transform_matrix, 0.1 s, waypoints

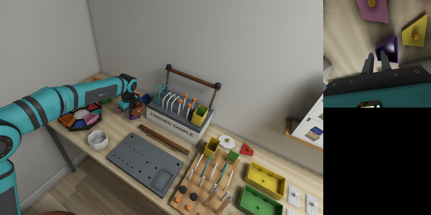R 732 -280 37, 0 0 -100, 87 -50 0, 20. Base. Camera 45 -512 764, 73 5 -68, 13 -99 7
matrix: 0.501 0.866 -0.002 0.732 0.866 -0.501 0.002 -0.280 0.001 -0.003 -1.000 0.037; gripper: 0.020
base: 0.000 0.000 0.000

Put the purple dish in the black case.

matrix: 0.497 0.868 -0.006 0.732 0.868 -0.497 -0.001 -0.280 -0.003 -0.005 -1.000 0.031
